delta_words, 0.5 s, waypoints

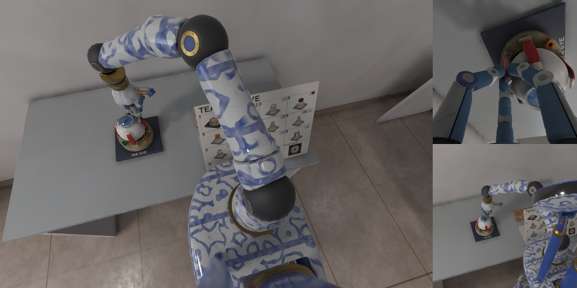R -304 634 453, 1 100 2, -56 3 -83, 7, tips 0 -8 147, 11 7 148, -11 7 149. Base. Head -15 64. Camera 761, 0 90 44, 100 0 0

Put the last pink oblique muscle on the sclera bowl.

R left 1 down 11 near 1 tipaway 0 close 3t500499500i497500499m503500499 B500500500 E500500
